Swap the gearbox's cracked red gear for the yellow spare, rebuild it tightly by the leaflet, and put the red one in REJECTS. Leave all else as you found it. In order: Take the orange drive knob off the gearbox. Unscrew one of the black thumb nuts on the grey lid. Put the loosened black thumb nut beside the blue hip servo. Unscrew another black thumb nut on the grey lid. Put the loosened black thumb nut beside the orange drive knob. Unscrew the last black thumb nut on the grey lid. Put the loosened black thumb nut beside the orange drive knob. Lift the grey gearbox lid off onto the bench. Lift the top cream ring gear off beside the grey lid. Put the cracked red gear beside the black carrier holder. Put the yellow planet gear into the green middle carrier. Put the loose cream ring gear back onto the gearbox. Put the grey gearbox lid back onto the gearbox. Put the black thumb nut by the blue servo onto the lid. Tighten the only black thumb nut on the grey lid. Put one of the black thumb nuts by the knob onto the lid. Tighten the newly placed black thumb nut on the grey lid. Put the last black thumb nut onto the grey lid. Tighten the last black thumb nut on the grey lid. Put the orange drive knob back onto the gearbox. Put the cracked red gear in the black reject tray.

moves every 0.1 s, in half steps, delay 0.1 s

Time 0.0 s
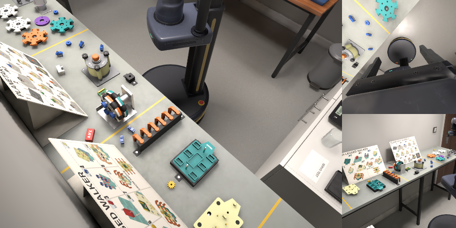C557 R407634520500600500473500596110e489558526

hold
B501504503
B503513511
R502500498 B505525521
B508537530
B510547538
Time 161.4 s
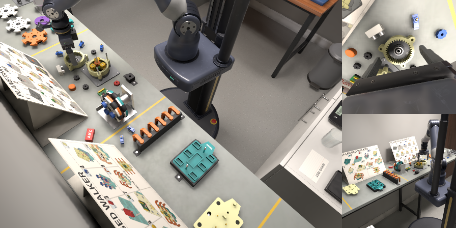C557 R401690446500600500464500593108e466577455

R502530500
R502520500
R500510500
hold
R502502502
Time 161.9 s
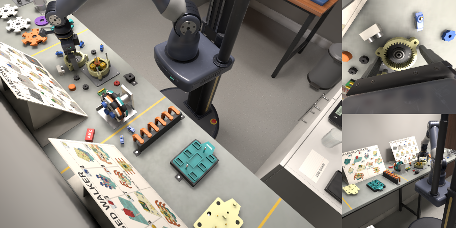C557 R401696446500600500464500593108e462580454

R502500502500500500460
R500498502500500500460
R500498500500500500460
R502500500500500500460
R502500500500500500490
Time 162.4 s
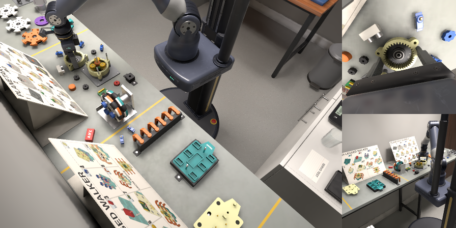C557 R401696446500600500464500593089e462580454

R502500502500500500490
R502498502500500500490
R502494502
R500484500
R500472500
R500460500
R502454502
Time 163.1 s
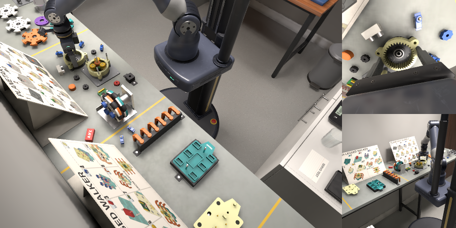C557 R401694446500600500464500593089e464579454

R502454502500498500500
R506442499500494500500
R513430493500490500500
R528422486500484500500
R545420480500476500500
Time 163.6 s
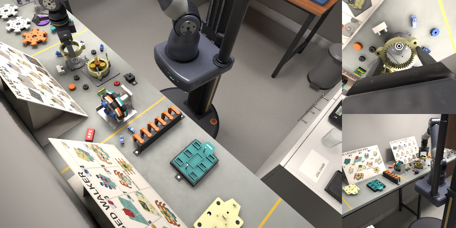C557 R403678445500600500460500592089e472572455

R564430472500472500500
R575450466500472500500
R582476462500472498500
R582498462500474498500
R567520470500480498500
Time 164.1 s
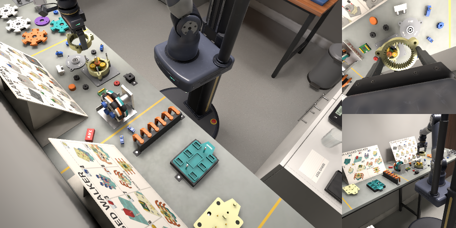C557 R420663437499600500438500579089e491562454

R549534480500488500500
R526534488500494500500
R511526496
R504518499
R500508502
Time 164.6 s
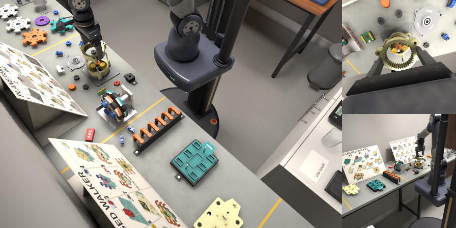C557 R431670432500600500430500572089e495561453

R500502502
hold
hold
R500504500
R500512500
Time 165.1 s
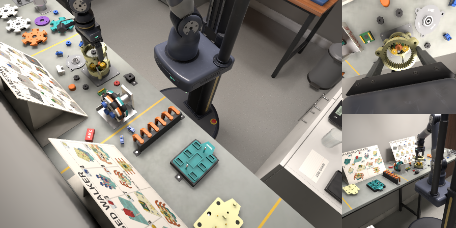C557 R431671432500600500430500572089e495561452

R500518500
R500520500
R500516500
R500512502
R502508502
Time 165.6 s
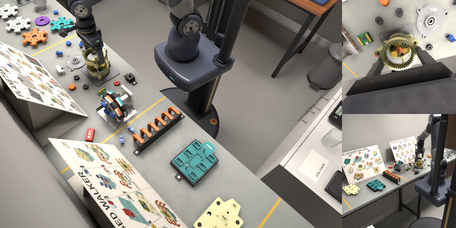C557 R431676431500600500430500572089e492562451

R500506500
hold
R500500500
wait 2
R500506500
R500514500
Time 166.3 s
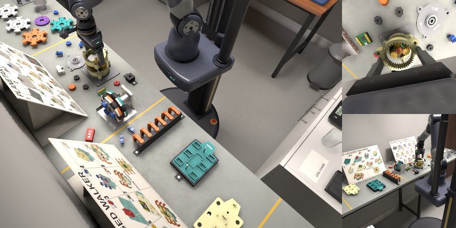C557 R431678432500600500431500572089e491563451

R500520500
R500524500
R500522500
R500516500
R502514500
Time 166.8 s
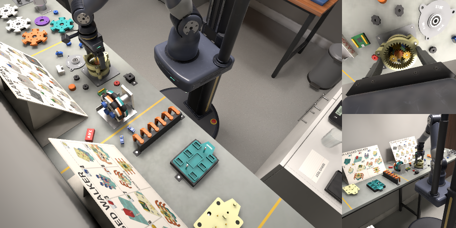C557 R431683432500600500431500572089e487564450

R502514500
R500514500
R500514500
R502510500
hold
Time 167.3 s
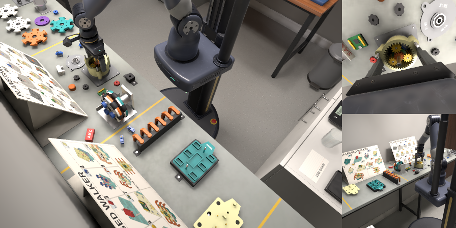C557 R431687432500600500431500572089e485566449

R500504500
hold
hold
R500502500
R502500500500500500519
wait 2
R500498502
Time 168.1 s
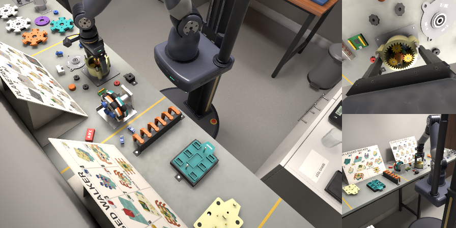C557 R431687431500600500431500572107e485566449

R500496502
R500492502
R500484502
R500472500
R498460500500500500460
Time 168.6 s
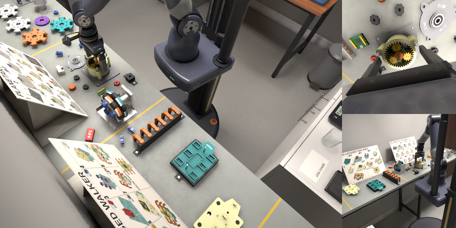C557 R431685432500600500431500572108e486565449

R493450506500502500460
R482448512500506500460
R459452521500514500460
R435462530500522500466
R422486537500526500500
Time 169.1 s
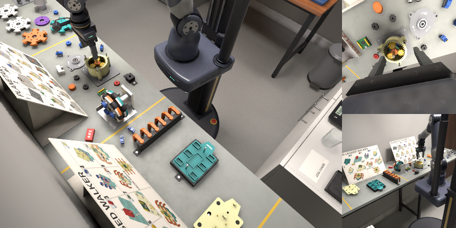C557 R424672435500600500436500577075e491563452

R417510542500528500500
R420534539500530500500
R433554532500528500500
R454564522500522502500
R474562514500516502500
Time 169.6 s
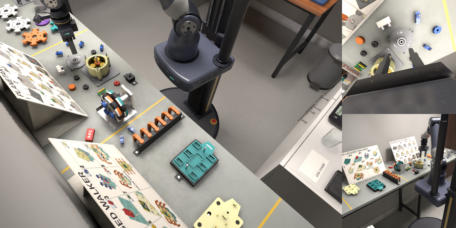C557 R404679444501600500459500591054e474571454

R489548506
R496534503
R502520502
R502510502
hold
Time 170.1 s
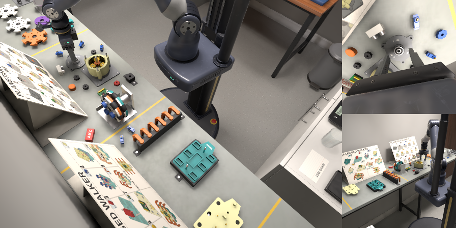C557 R401690446500600500463500593054e466577454

hold
hold
R502502500
R502510500
R502522500
R502532500500502500500
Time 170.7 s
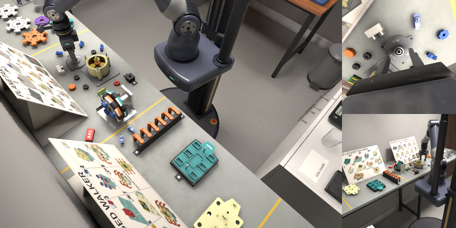C557 R401692446500600500463500593054e465578454

R502530500
R500520500
R502512502
hold
hold
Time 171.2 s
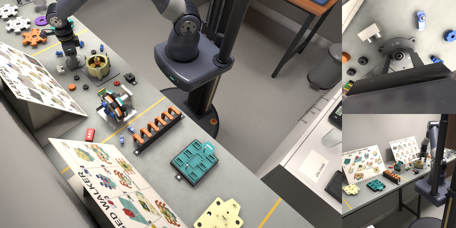C557 R401698445500600500464500593054e462581454

R500500500500500500460
R500500500500500500460
R502498500500500500460
R502498502500500500460
hold
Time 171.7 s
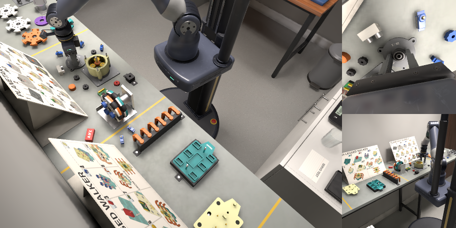C557 R401698445500600500464500593038e462581454

hold
R500496500
R500492500
R500484500
R502470502
R502460502
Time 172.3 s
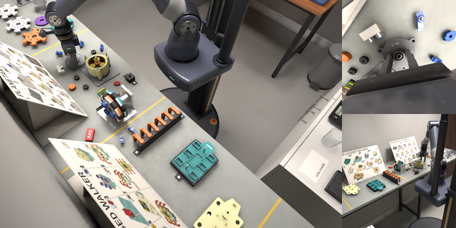C557 R401696445500600500464500593038e462580454

R502456500
R502454500
R507446505500496500500
R514436509500492500500
R533426511500484500500
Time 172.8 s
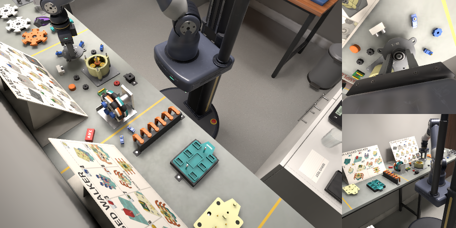C557 R402682446500600500462500592038e469575455

R553422507500476500500
R566430492500474500500
R572446475500472500500
R576468455500472498500
R572490444500474498500
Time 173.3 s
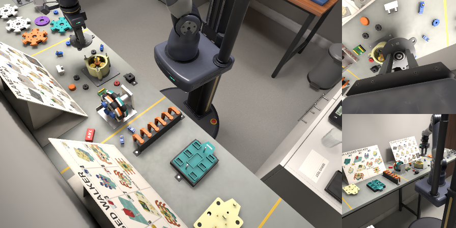C557 R416666445499600500444499583038e488564456

R560510445500478500500
R546522456500484500500
R529526473
R514524489498498498500
R505518497
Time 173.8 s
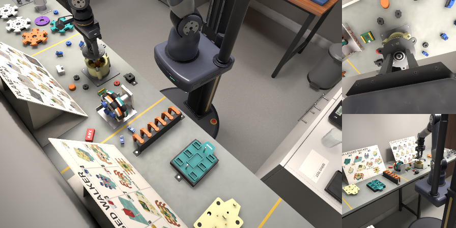C557 R431668432499600501431499572038e496561453

R500508500500500500500
R500502502
hold
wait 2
R500504500
R500510500
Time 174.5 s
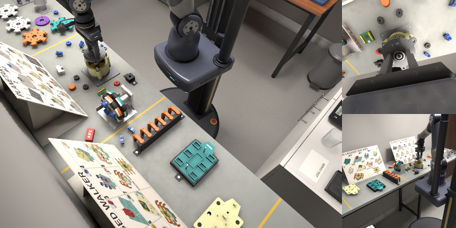C557 R431671432500600500430500572038e495561452

R502514500
R502514500
R500512502
R500510502
R500510500
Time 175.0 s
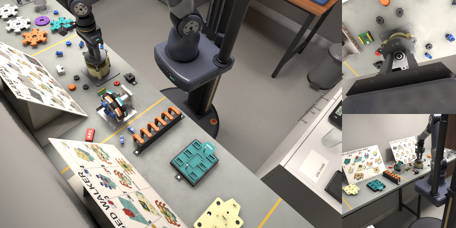C557 R431675432500600500430500572038e493562452

R500510500
R500508502
R500506502
hold
hold
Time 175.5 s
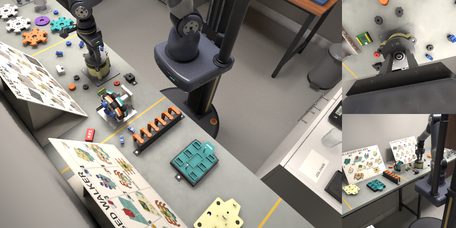C557 R431677432500600500430500572038e491563451

hold
R500502500
R500506500
R502512500
R502516500
R500516500
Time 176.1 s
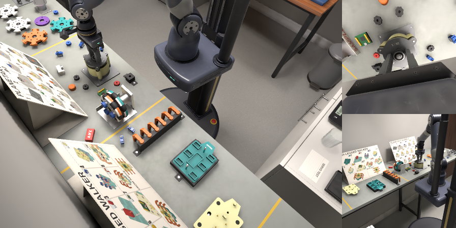C557 R431679432500600500431500572038e490563451

R500512500
R502506500
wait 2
R502500500
R502500500500500500516
hold
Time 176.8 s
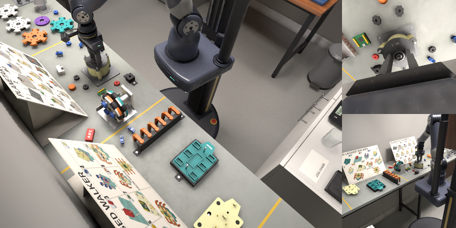C557 R431682432500600500431500572038e488564450

hold
R500498502
hold
R500494502
R500486502500500500482
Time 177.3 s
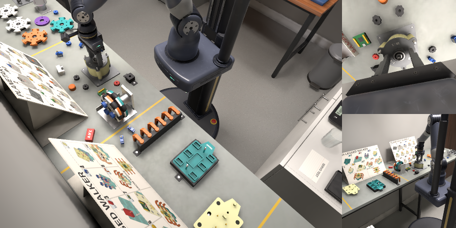C557 R431682431500600500431500572054e488564450

R500474502
R503464505
R511464522500506500500
R515470542500512500500
R506482560500520500500
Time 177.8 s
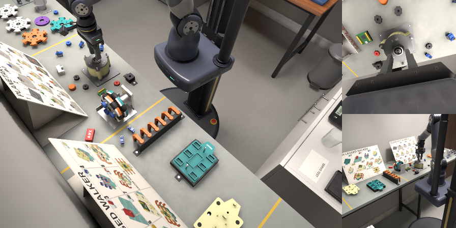C557 R432675434500600500432500573036e494561453

R490494570500526500500
R470508574500532500500
R454522573500536500500
R450540564500536500500
R454554553502534500500
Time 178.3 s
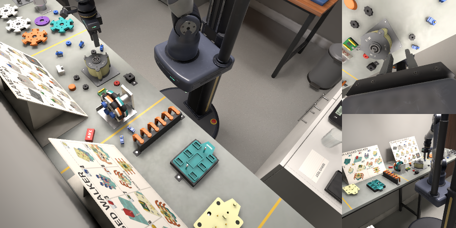C557 R427674452500600499453501588036e491562459

R469556535502526500500
R482552520500516502500
R494540509500508502500
R501528504
R502516500
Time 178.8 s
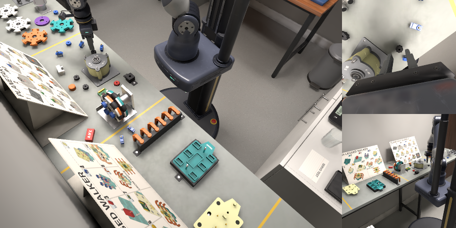C557 R419688461500600500473500596036e477569462

R500508500
hold
hold
hold
R502504500
R502510500
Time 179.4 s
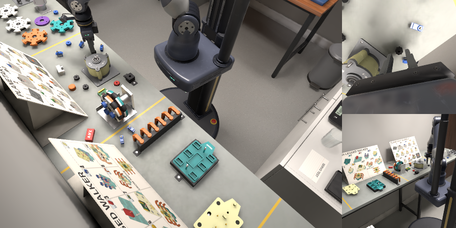C557 R419691461500600500473500596036e476570462

R500522500
R500530502
R500528502
R502520500
R502512500
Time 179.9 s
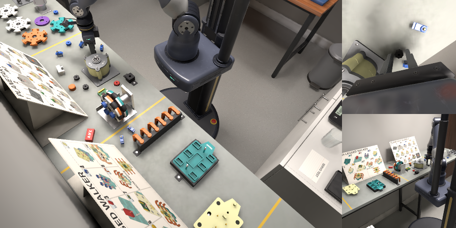C557 R419697461500600500473500596036e472572462

R500506500500500500464
hold
hold
hold
R502498502
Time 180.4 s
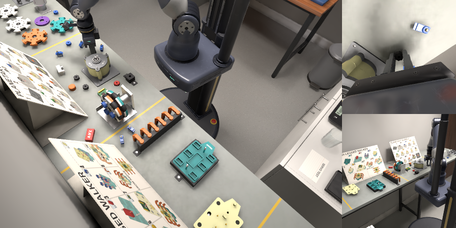C557 R419699461500600500473500596022e470573462

R502492502
R502484500500498500500
R509470492500482500500
R516458487500458500500
R521460481500432500500
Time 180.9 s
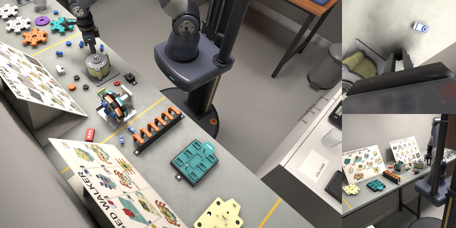C557 R420695460500600500467500595022e473571461

R522464479500408500500
R522468479500398500500
R523470481500396498500
R522470479500394498500
R522470479500394500500
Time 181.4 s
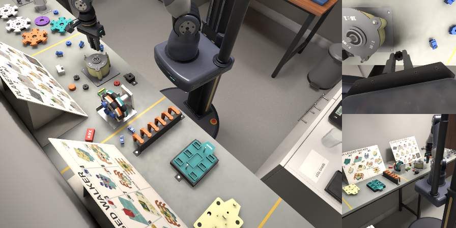C557 R426686455500600500408500539022e483566459

R522470479500394500500
R522470479500396500500
R524472479500396500500
R524472479500394500500
R522472479500396500500
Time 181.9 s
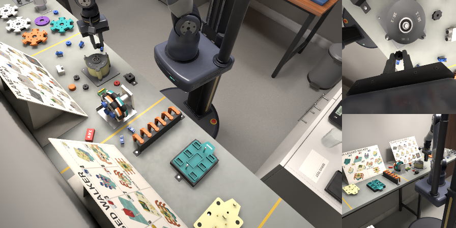C557 R432678449500600500418500442022e493561457

R522474479500400498500
R526476476500416498500
R526480476500434500500
R521494481500460500500
R514506487498480500500
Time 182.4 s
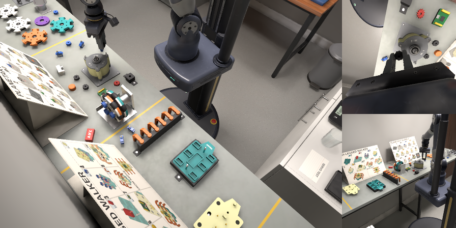C557 R439671442500600501489500401022e502559457

R507510494
R502508500
hold
hold
hold
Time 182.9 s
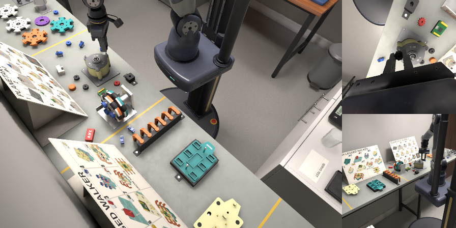C557 R440673441500600500498500400022e502559456

R502504500
R502512500
R502518500
R502518502
R502516502
R502514502
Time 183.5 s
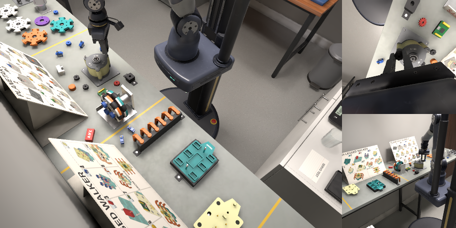C557 R441676440500600500498500400022e500559456

R500510500
R502508500
hold
hold
R502504500
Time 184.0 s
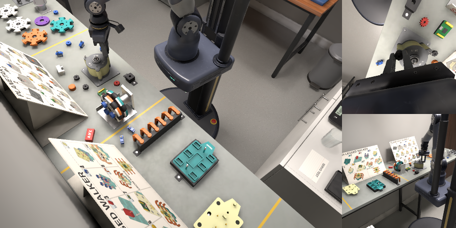C557 R441678441499600500498500400022e498560455

R502510500
R502510500
R502506500500506498500
R504506499500544498500
R504506499500586498500
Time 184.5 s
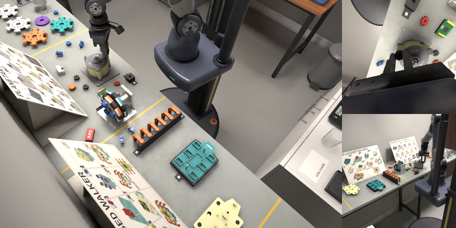C557 R441680441499600500492500400022e497560455

R504506499500606498500
R504506499500608498500
R504506499500608498500
R504506499498610498500
R504506501498610498500
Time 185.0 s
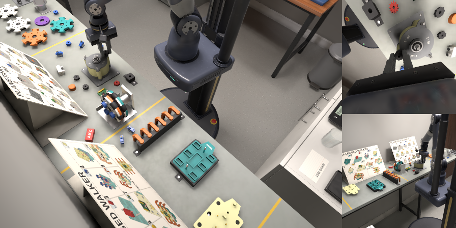C557 R440680441500600501412500452022e497560455

R504506501498608500500
R504506501498608500500
R504506501498608500500
R506506501500608500500
R506506501500608498500
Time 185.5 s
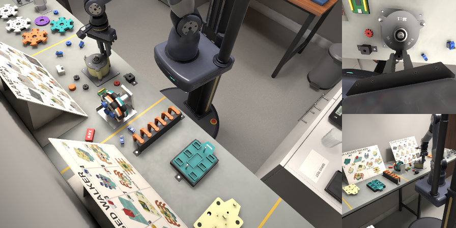C557 R440680441499600500414499550022e497560455

R506506501498608498500
R506506501500610500500
R506506501500610500500
R506506499498610500500
R506506499500608500500
